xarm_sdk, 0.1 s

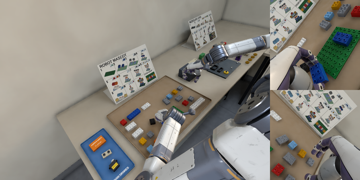R 451 -223 182, 0 0 -100, 98 17 0, 48, tips 15 15 124, 24 78 125, 6 78 125, -10 40 66, -22 39 60. L 403 67 54, 0 -1 -100, -90 44 0, 41, tips 15 -18 124, 24 -74 126, 6 -74 125, -10 -41 57, -21 -41 52. Base. Camera 114 481 784, 58 -45 -68, -66 -74 -8
right.set_servo_cartesian([451.2, -222.7, 182.5, -179.8, 0.1, 100.0])
right.set_gripper_position(424)
right.move_thumb(15.1, 15.2, 124.3)
right.move_index(23.7, 78.0, 125.5)
right.move_middle(6.0, 78.3, 125.0)
right.move_ring(-9.8, 40.4, 66.0)
right.move_little(-21.6, 39.0, 59.5)
left.set_servo_cartesian([402.6, 67.0, 54.2, -180.0, -0.3, -115.9])
left.set_gripper_position(365)
left.move_thumb(15.1, -17.9, 124.2)
left.move_index(24.0, -74.1, 125.5)
left.move_middle(5.9, -74.3, 125.2)
left.move_ring(-9.8, -41.3, 57.4)
left.move_little(-21.5, -40.8, 52.3)
base.move(0.0, 0.0, 0.0)

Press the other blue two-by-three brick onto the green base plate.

right.set_servo_cartesian([451.3, -222.7, 182.3, -179.8, 0.1, 100.0])
right.set_gripper_position(427)
right.move_thumb(15.3, 15.0, 124.3)
right.move_index(23.7, 78.1, 125.5)
right.move_middle(6.0, 79.0, 125.3)
right.move_ring(-9.9, 40.7, 66.1)
right.move_little(-21.5, 39.0, 59.5)
left.set_servo_cartesian([409.1, 39.4, 56.6, -180.0, -0.3, -104.3])
left.set_gripper_position(234)
left.move_thumb(18.1, -55.9, 112.2)
left.move_index(21.8, -54.1, 120.3)
left.move_middle(5.4, -55.3, 119.0)
left.move_ring(-9.8, -42.2, 55.7)
left.move_little(-21.1, -40.8, 52.1)
base.move(0.0, -0.2, 0.0)
